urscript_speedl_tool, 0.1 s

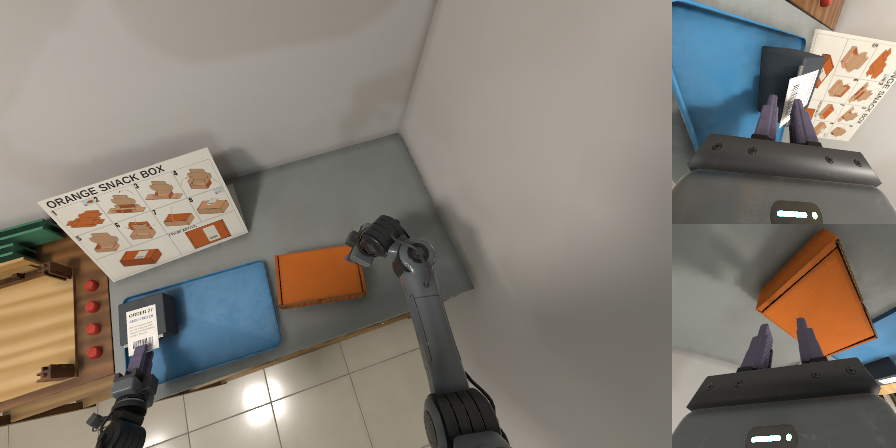R 47 838 259, -24 96 14, -39 3 -92, 36. L -490 895 5, -25 53 81, -15 -85 51, 21. Base. Head 12 68. Camera 977, 0 93 38, 100 0 0

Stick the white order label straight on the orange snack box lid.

speedl(in_tool([0.000, 0.000, 0.000, 0.00, 0.00, 0.00]), a=5) # right
rq_move(158) # right
speedl(in_tool([-0.002, 0.002, 0.003, 0.00, 0.00, 0.00]), a=5) # left
rq_move(198) # left
set_base([0.000, 0.000, 0.00])
set_head([0.00, 0.00])
